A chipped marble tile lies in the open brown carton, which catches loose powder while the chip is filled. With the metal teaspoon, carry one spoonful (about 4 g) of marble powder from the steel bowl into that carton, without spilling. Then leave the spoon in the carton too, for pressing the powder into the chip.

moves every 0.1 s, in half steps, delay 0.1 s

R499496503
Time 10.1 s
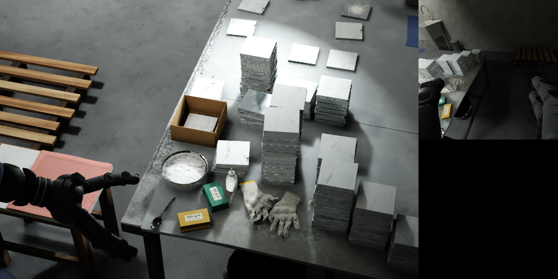C546 R452792481587550506499514401152t500408677i515590678m485590678e314748387

R499496503
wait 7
Rt500501500i500499500m500499500
R506500508496498502500t500509500i500491500m500491500
R516508517494496502500t500512500i500488500m500488500
R532520534489492505500t500511500i500489500m500489500
R547530547482486510500t500509499i500490499m500490499
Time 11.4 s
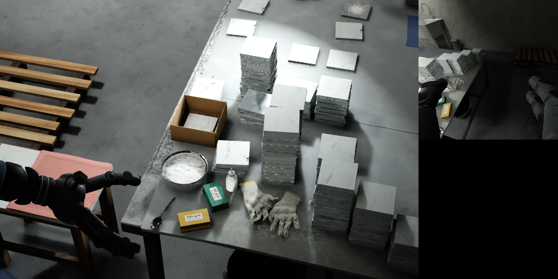C546 R455794483586551507501511401140t500418677i515580679m485580679e322748388

R556542563479482511500t500507500i500489500m500489500
R557550571477480512500t500506500i500489500m500489500
R549554579475480513500t500506500i500489500m500489500
R539556581475478513500t500507500i500489500m500489500
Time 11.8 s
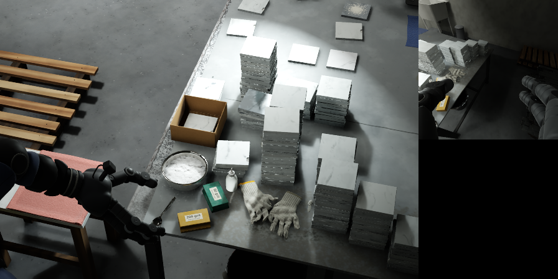C546 R466804495580559509514497401119t500427677i515568678m485568678e350756394

R529560583476478510500t500507500i500489500m500489500
R522560582478478510500t500508500i500489500m500489500
R515562585481478511500t500508500i500488500m500488500
R509564586481478511500t500509499i500488497m500488497
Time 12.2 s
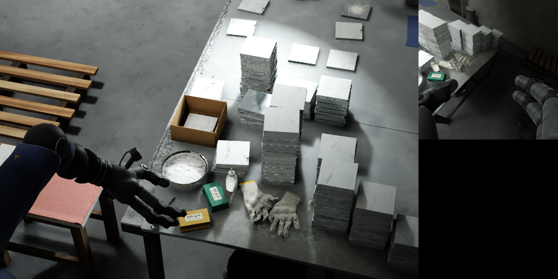C546 R473817513573567512531482407097t500435677i515555678m485555678e375770404

R500566585481480511500t500509499i500495499m500495499
R495566585482480510500t500509500i500495497m500495497
R491566585484478509500t500509500i500498497m500498497e570552561
R484566583484478509500t500506499i500498500m500498500e562532554
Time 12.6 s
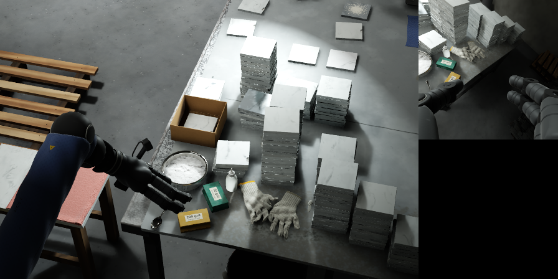C546 R473832530566574514547474416077t500446676i515546676m485546676e394784418

R478564581486480508500t500505500i500495498m500495498e558514553
R477566582486480508500i500500499m500500499e556504554
R472566582486480508500t500506500i500498500m500498500e554496555
R469566579488480507500t500511498i500495499m500495499e549490553
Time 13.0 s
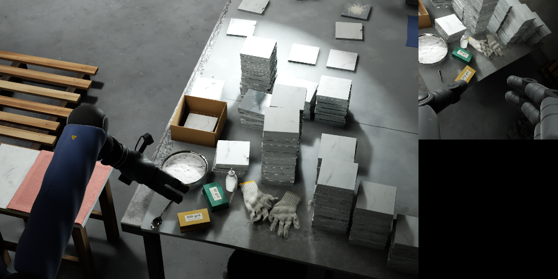C546 R469847548559579515561468427068t500452676i515542674m485542674e408786431

R464566579490480507500t500502500i500499500m500499500e546484552
R462564578490480507500t500503500i500497499m500497499e548482560
R459562577491482508500t500496497i500504500m500504500e549476564
R457564573491482508500e546472567
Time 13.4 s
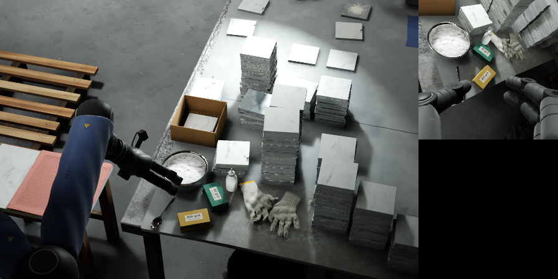C546 R463860562554583516570466438060t500457676i515540674m485540674e417784442

R461558567492484506500e541486561
R464548559493486505500e533508551
R472534541497490503500
R482520525499492503500
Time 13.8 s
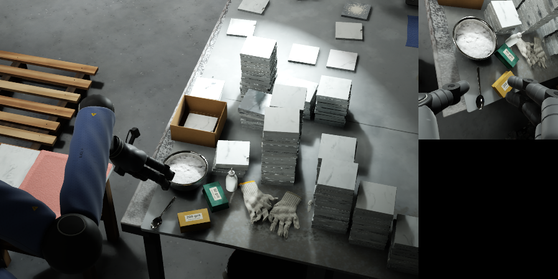C546 R455874577548586516579466449066t500455672i515543674m485543674e427782459

R490504511
hold
hold
hold
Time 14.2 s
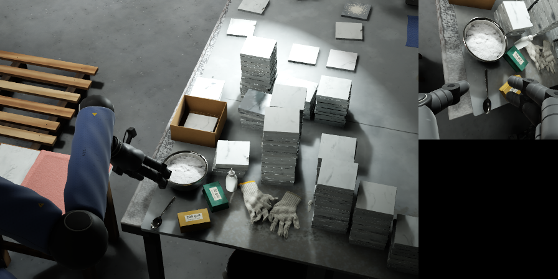C546 R453876579547587518581466451066t500455672i515543674m485543674e428782459

R498498501
hold
R496496502
R496494502
hold
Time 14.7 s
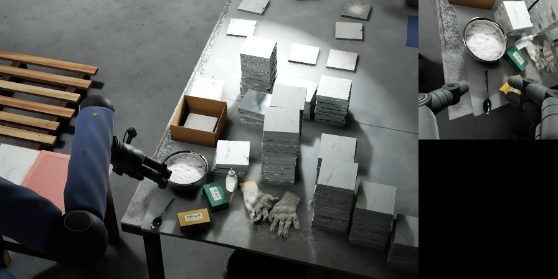C546 R453876579547587518581466451066t500455672i515543674m485543674e428782459

hold
hold
R501500502497498503500t500505494i500492487m500492487
R508504503494494507500t500512487i500488486m500488486
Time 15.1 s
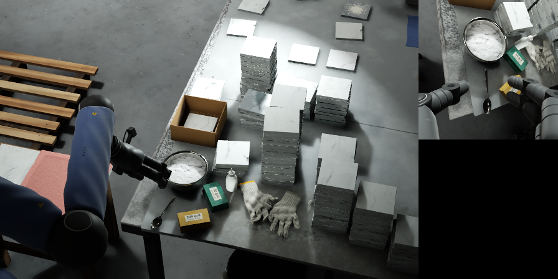C546 R453876579546587517581467452063t500456671i515541672m485541672e428782460

R517514508492490512500t500512487i500489488m500489488
R524522511487486516500i500490496m500490496e512488517
R531532511485484522500t500503497i500494499m500494499e517476530
R532536513484486524500t500502500i500495500m500495500e523466544
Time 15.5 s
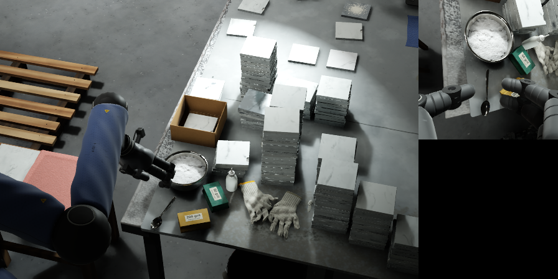C546 R457880581536592515588472461039t500468659i515529660m485529660e429781462

R531542511485490526500t500502500i500496500m500496500e525474552
R529546511486492528500t500505500e528472564
R526552510488496527500t500500499i500497499m500497499e527484567
R521550508490502526500t500501499i500496499m500496499e525500563
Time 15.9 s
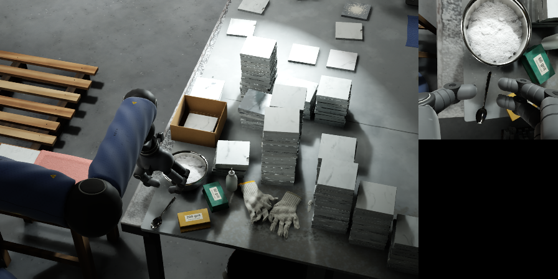C546 R465892583514599506595488470030t500472658i515524660m485524660e436774477

R513546505492508521500i500499500m500499500e519514553
R508540503494510516500t500504499i500498499m500498499e515510544
R503526503496510511500t500504501i500502501m500502501e511498535
R501514502499508507500t500503501
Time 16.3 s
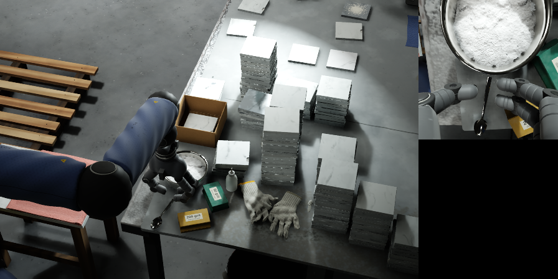C546 R467901584501600500593499465026t500473658i515522659m485522659e439774487

R498504501499504503500e505494511
Ri500501500m500501500
hold
hold
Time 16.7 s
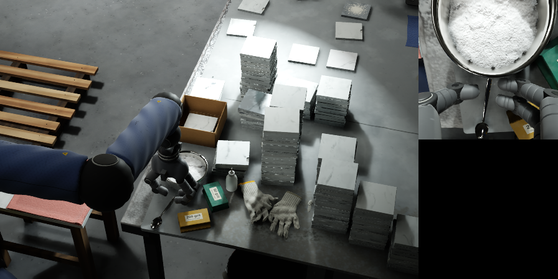C546 R467902584500600500593500463027t500474659i515524660m485524660e439773489

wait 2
R498496501
hold
R498494501
hold
R498496501
hold
R498500501
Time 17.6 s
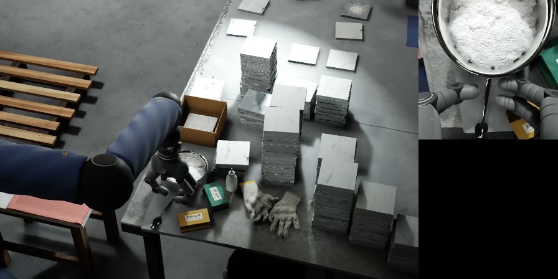C546 R467902584500600500593500463027t500474659i515524660m485524660e439773489

R496504500
R495508498
R495508498
R495508498
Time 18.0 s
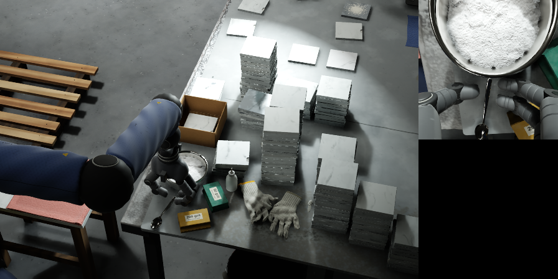C546 R466904583500600500593500463027t500474659i515524660m485524660e439774488

R495508498
R496508500
R498508501
R498508501
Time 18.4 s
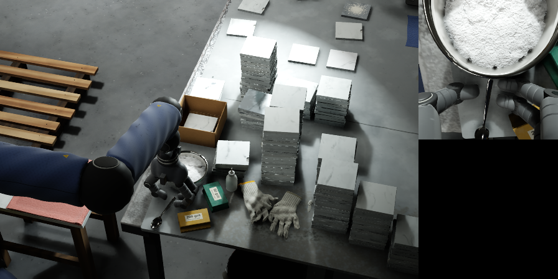C546 R466906583500600500593500463027t500474659i515524660m485524660e439775489

R498508501
R498508501
R498496501
hold
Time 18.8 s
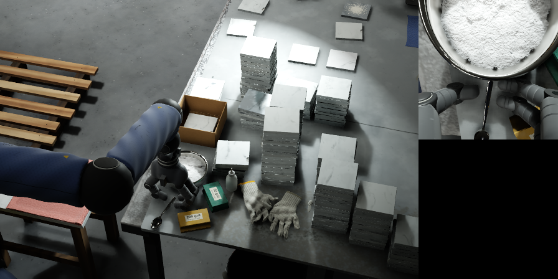C546 R466907583500600500593500463027t500475658i515524660m485524660e439776489

hold
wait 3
Rt500505500i500495500m500495500
hold
R498498501t500505500m500495500
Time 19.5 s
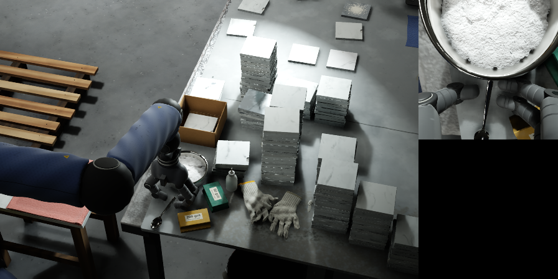C546 R466907583500600500593500463023t500477659i515522660m485522660e439776489

Rt500503500i500495500m500495500
R498500501t500502500i500495500m500495500
Rt500503500m500495500
Rt500503500i500495500m500495500
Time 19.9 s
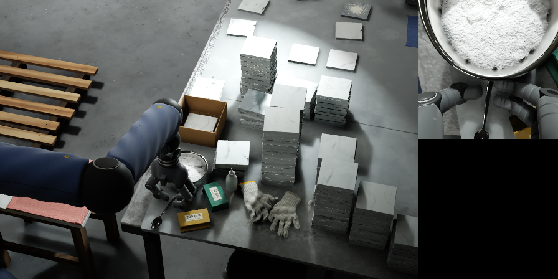C546 R466907583500600500593500463014t500480658i515517660m485516660e439776489

R498498501t500504500i500496500m500495500
Rt500504500i500496500m500495500
Rt500504500i500496500m500495500
R496500502t500504500i500496500m500495500
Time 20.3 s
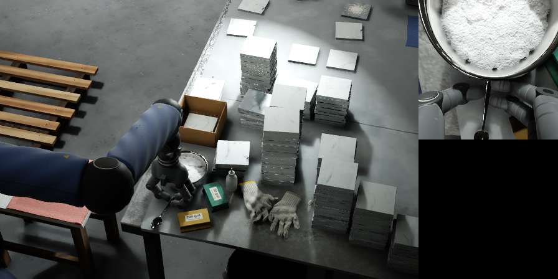C546 R466907583500600500593500463004t500485658i515512660m485511660e439776489

Rt500504500i500496500
R498498501t500500499i500499500m500500499
Rt500502499i500498499m500499499
Rt500502498
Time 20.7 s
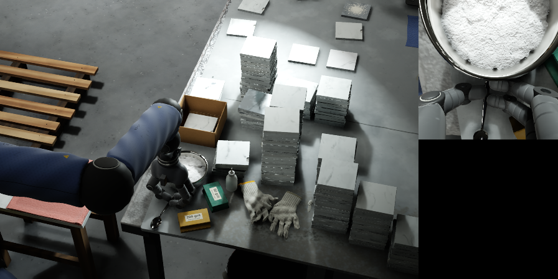C546 R466907583500600500593500463001t500486659i515511660m485509660e439776489

Rt500503499i500497499m500498500
hold
hold
hold
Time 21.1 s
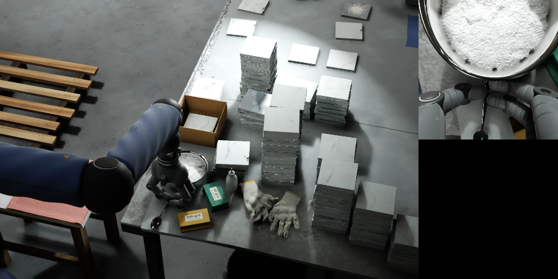C546 R466907583500600500593500463001t500486659i515510660m485508660e439776489

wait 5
R496494502
R496486500500502500500
R497466497500516500500
R497448493500536500500
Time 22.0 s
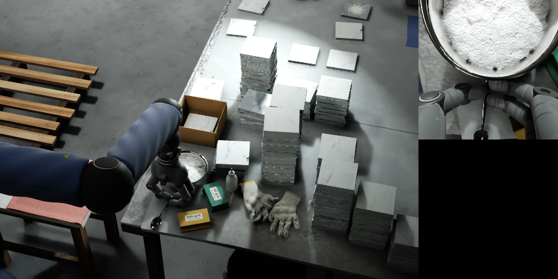C546 R466906583500600500592500461000t500486659i515510660m485508660e439775488

R497436488502558499500
R501436487502574499500
R509440490503580497500
R512448493506582493500
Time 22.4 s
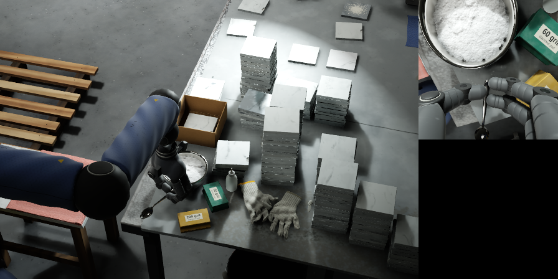C546 R467893581501600502567501425000t500486659i515510660m485508660e437772481

R515454494507582491500e490490472
R517458495506580489500t500504498m500498499
R516462497504580485500
R516468497501582482500
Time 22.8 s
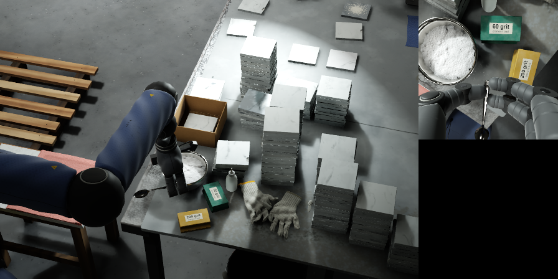C546 R470885580508600504521502402000t500486659i515510660m485508660e436770477

R516470497498580479500
R517474499493576479500e517470556
R517478499490574476500e522432586
R519478498486572473500e522406611
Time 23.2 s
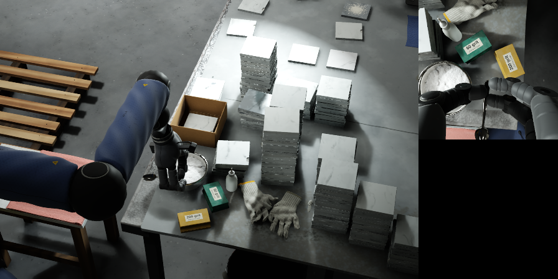C546 R475879578523597492459503409000t500486659i515510660m485508660e438763487

R520480496484564472500e518422618
R517484495482556473500e514442624
R515490495480550474500e508442636
R515490495478546475500e500436657
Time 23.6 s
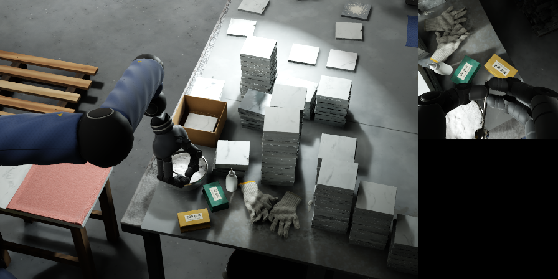C546 R479876577532590470424506436000t500486659i515510660m485508660e441748512

R514492496477542477500e491438665
R512492497478538479500e485456657
R509492496481530482500e484476629
R507494495486520487500e487492595
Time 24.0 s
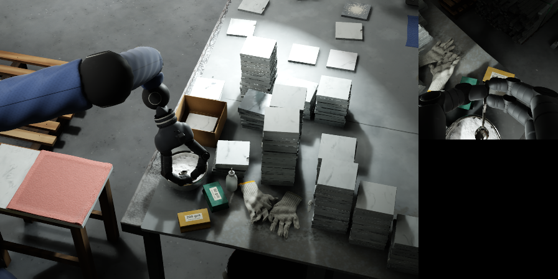C546 R483875576534579448410512459000t500486659i515510660m485508660e438738542

R503494497492510492500e492498551
hold
hold
hold
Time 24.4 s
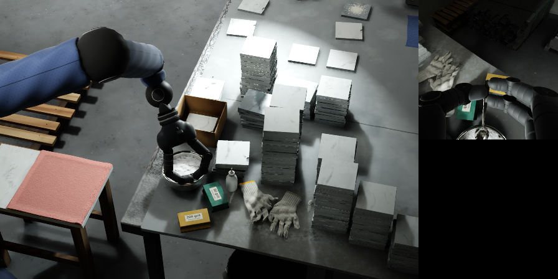C546 R484874575534574442408514464000t500486659i515510660m485508660e437736548

hold
R497508503497500503500e500510520
R496520506497502508500e498514536
R494532511495502509500e495518548
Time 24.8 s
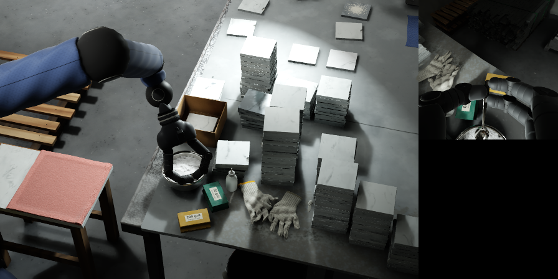C546 R483876575532574441407512464000t500486659i515510660m485508660e437737552

R494538516497500508500e497528545
R492536521501500506500e501532528
R493528520505500502500e504526514
R491522524508500503500e504522505
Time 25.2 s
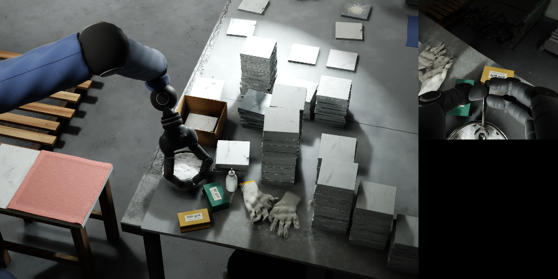C546 R482884579528575440407507465000t500487659i515510660m485508660e436742558

R490514528510500502500
R488508533510500502500
R489502535509500501500
R490490533
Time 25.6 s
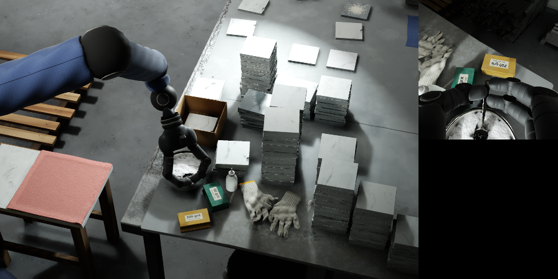C546 R481887585526579445406507465000t500487659i515510660m485508660e437743558

R493476525
R494468516
R495466509
R497466503498500501500
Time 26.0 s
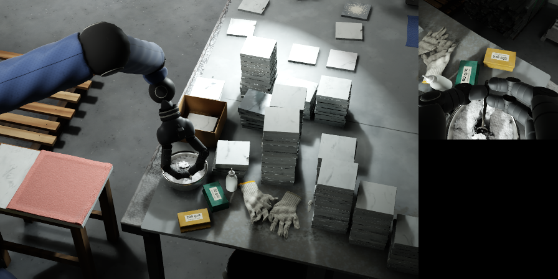C546 R480883589527580446406508466000t500487659i515510660m485508660e436740559

R498470501500500500500
R498478494508502503500
R501486487516502506500e515498428
R504496479527504512500
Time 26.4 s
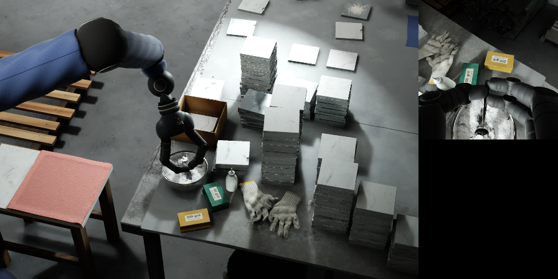C546 R480878589525582449406507466000t500487659i515510660m485508660e436737551

R503506477538504516500
R502508480543504519500
R500510485545502518500
R501508491547502517500
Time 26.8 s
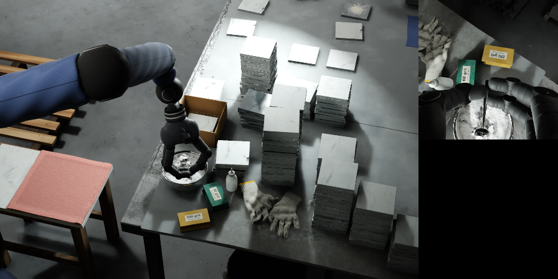C546 R481880585514595471405505470000t500487659i515510660m485508660e439738521

R499508494544502516500
R498506494541502515500e492550366
R497506497536500513500e490564376
R498502496527500508500e491560408
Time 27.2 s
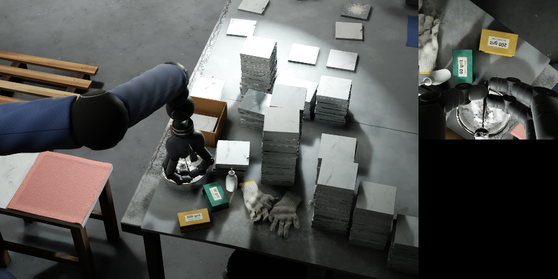C546 R481883584503600500404503473000t500487659i515510660m485508660e438746494

R499500498518500505500
R499496503510500502500e496526471
hold
hold
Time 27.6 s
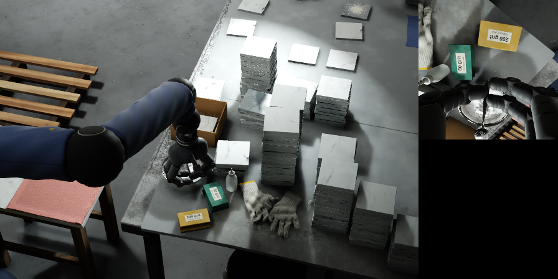C546 R481883584500599510404503473000t500487659i515510660m485508660e437752486

R497498499
hold
hold
hold
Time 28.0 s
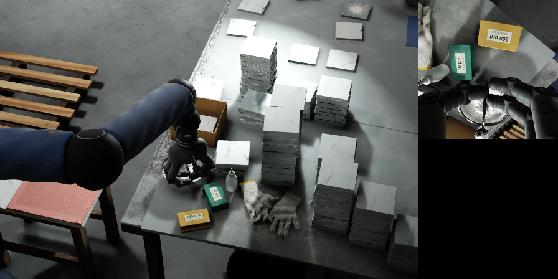C546 R481883584500599511404503473000t500487659i515510660m485508660e437752486

R496498502
hold
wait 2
R502496510500498500500
R506494519501496502500
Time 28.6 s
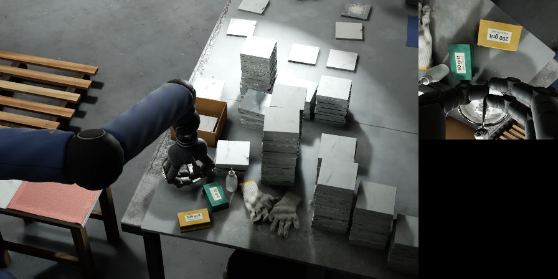C546 R481883584500599511404503473000t500487659i515510660m485508660e437752487

R512494538502490504500
R519492553502486504500
R526492570502484504500
R527490578501482502500
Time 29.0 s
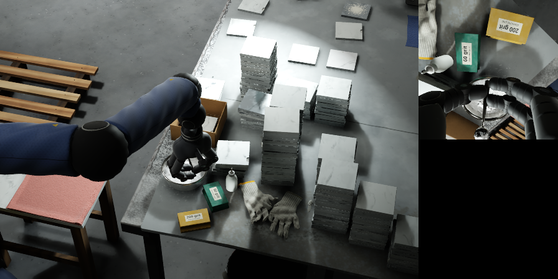C546 R484883593496599511406500465000t500487659i515510660m485508660e440752498

R529492581500480500500
R530492581499480498500e512498604
R531494578499478498500
R532494580498478494500
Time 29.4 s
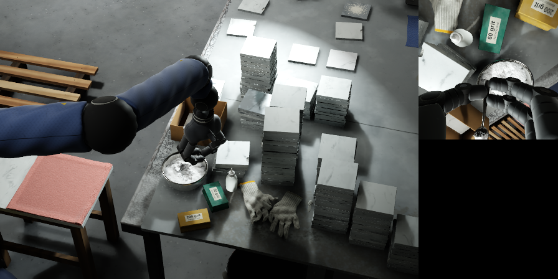C546 R491882610494599510412499452000t500487659i515510660m485508660e442751518

R531496578497478493500
R530496581495478489500
R526496580493480483500e496518602
R520496581488484477500e492518602
